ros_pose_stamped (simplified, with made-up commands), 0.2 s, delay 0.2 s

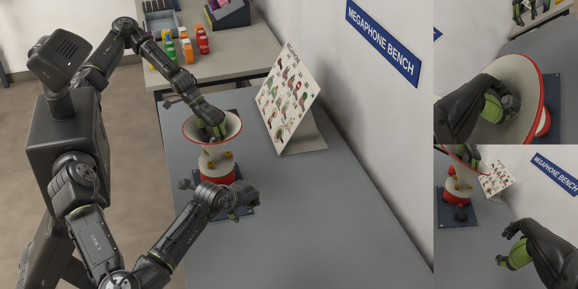R 451 -219 203, 14 15 -98, 69 69 21, 44, tips 15 17 124, 24 76 125, 7 77 125, -10 40 66, -21 39 59. L 436 151 177, 9 -10 -99, -64 75 -14, 25, tips 16 -24 124, 23 -64 126, 6 -64 125, -9 -41 58, -21 -40 52. Base. Camera 288 -1204 1163, 9 80 -59, 98 -18 -8
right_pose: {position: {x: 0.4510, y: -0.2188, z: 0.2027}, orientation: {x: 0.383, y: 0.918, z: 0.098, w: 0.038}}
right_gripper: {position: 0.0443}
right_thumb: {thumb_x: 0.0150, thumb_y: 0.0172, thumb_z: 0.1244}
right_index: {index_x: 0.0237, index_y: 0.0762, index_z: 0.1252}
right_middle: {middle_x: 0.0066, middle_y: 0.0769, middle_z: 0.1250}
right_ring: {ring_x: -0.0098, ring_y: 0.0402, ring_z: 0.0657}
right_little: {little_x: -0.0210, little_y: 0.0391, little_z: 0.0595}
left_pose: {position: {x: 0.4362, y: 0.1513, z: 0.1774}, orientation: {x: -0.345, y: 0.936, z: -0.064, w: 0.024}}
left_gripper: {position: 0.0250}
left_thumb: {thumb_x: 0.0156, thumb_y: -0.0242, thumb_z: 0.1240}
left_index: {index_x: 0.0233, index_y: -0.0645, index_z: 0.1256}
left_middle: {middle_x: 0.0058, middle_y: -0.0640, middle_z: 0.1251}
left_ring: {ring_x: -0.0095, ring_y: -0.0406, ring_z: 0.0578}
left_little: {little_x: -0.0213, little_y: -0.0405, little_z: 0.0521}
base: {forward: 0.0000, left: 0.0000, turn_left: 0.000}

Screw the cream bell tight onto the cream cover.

right_pose: {position: {x: 0.4504, y: -0.2191, z: 0.2029}, orientation: {x: 0.383, y: 0.918, z: 0.098, w: 0.038}}
right_gripper: {position: 0.0446}
right_thumb: {thumb_x: 0.0149, thumb_y: 0.0173, thumb_z: 0.1244}
right_middle: {middle_x: 0.0065, middle_y: 0.0768, middle_z: 0.1250}
right_ring: {ring_x: -0.0099, ring_y: 0.0401, ring_z: 0.0654}
right_little: {little_x: -0.0213, little_y: 0.0391, little_z: 0.0589}
left_pose: {position: {x: 0.4358, y: 0.1522, z: 0.1776}, orientation: {x: -0.165, y: 0.984, z: -0.067, w: 0.011}}
left_gripper: {position: 0.0101}
left_thumb: {thumb_x: 0.0168, thumb_y: -0.0501, thumb_z: 0.1160}
left_index: {index_x: 0.0211, index_y: -0.0482, index_z: 0.1196}
left_middle: {middle_x: 0.0052, middle_y: -0.0508, middle_z: 0.1191}
left_ring: {ring_x: -0.0105, ring_y: -0.0415, ring_z: 0.0569}
left_little: {little_x: -0.0214, little_y: -0.0417, little_z: 0.0509}
base: {forward: -0.0001, left: 0.0001, turn_left: 0.000}
